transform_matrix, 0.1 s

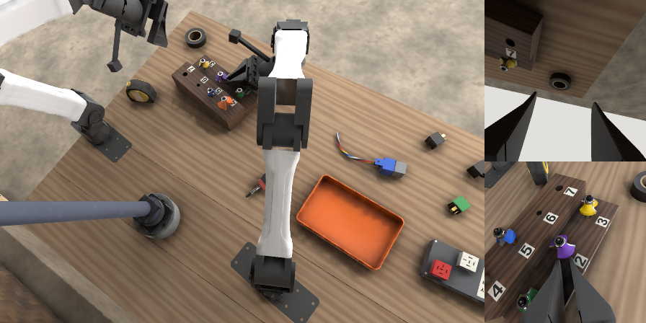R 387 98 42, -43 60 -67, 82 58 -1, 14. L 327 300 123, 55 1 -84, -10 99 -5, 75. Camera 42 -332 775, 23 32 -92, 64 -76 -10
right matrix: -0.381 0.817 -0.433 0.387 0.552 0.577 0.603 0.098 0.742 -0.010 -0.670 0.042; gripper: 0.014
left matrix: -0.830 -0.104 0.548 0.327 -0.116 0.993 0.013 0.300 -0.546 -0.053 -0.836 0.123; gripper: 0.075

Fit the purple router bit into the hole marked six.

right matrix: -0.376 0.822 -0.427 0.386 0.548 0.569 0.613 0.102 0.747 -0.004 -0.665 0.041
